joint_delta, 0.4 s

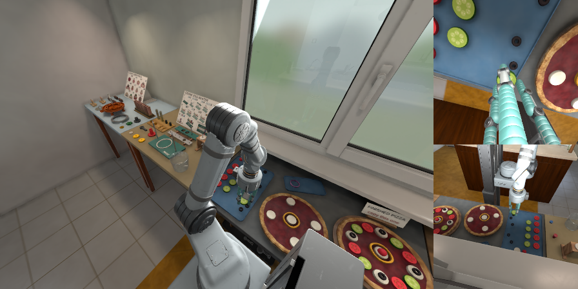R joints 17 82 19 133 -7 34 -86, 173 -308 72, 1 1 -100, -38 -92 -1, 42. Torso joints 736. Base. Camera -4 104 761, 51 -59 -63, -76 -65 0

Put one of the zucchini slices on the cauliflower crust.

R633540520465487513226498
